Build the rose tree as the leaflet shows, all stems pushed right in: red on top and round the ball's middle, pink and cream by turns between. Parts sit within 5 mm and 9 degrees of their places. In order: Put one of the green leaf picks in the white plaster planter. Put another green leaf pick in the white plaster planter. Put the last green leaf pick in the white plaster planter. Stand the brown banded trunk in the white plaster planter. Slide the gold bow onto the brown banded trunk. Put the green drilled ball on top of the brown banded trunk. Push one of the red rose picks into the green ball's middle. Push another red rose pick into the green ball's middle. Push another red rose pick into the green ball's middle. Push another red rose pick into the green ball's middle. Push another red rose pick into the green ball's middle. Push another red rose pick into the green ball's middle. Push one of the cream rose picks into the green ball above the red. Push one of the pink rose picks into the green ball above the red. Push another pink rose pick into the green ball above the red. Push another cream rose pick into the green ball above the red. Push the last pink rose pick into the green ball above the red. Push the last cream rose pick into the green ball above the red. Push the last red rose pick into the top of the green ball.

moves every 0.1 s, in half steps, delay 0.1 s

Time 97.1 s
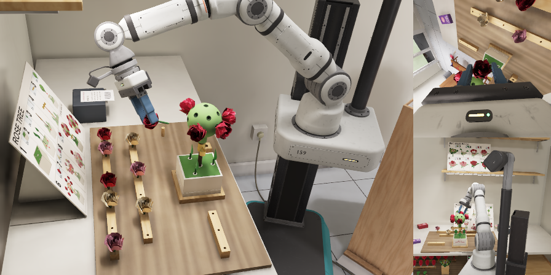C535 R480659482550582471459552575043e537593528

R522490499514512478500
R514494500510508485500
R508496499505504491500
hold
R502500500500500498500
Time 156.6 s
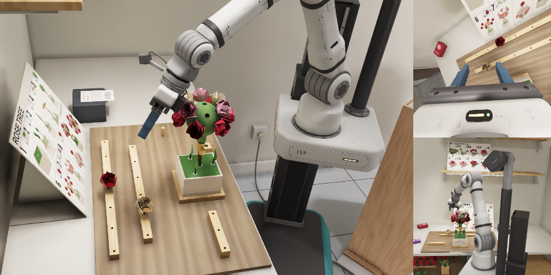C535 R475661462453587483511525596063e569572520

R503604455523516509500
R508610465523518511500
R516612478524520513500
R519610492523518511500
R508602503517514508500
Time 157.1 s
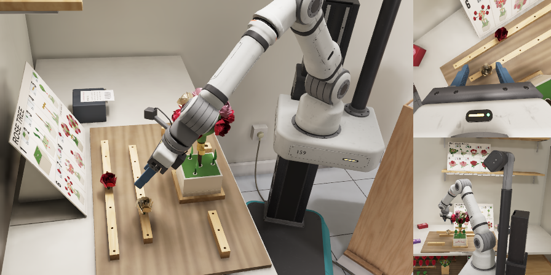C535 R477688453444582508524507597063e561587500

R495590509511508505500
R487566510
R489544505
R494520503
R498508502
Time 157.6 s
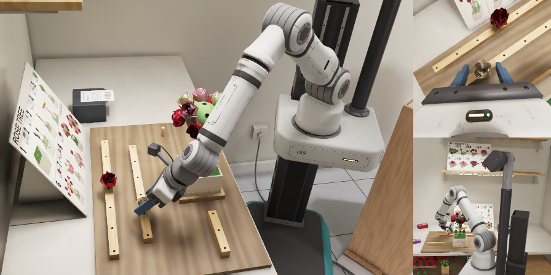C535 R476705454442580517529501596063e556595494

hold
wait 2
R500500500500500500460
R500500500500500500460
R500500500500500500460
hold
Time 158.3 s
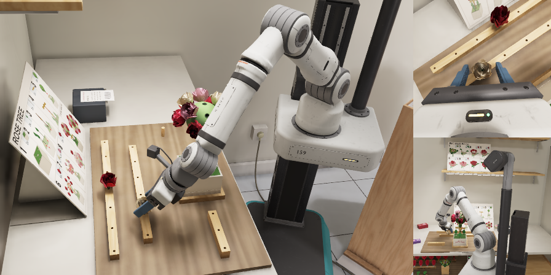C535 R476707454442580517529501596058e555596494

R500498500500500500460
R500498500500500500460
R500498500500500500490
R500488500500500500490
R500476500500500500490
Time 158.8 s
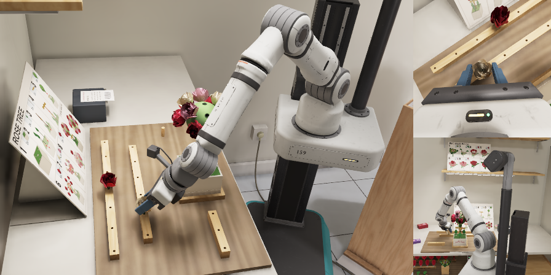C535 R476706454442580517529501596045e556596494

R500460500
R502450500502500500500
R514432496510494501500
R527418491520488502500
R541406485528484501500
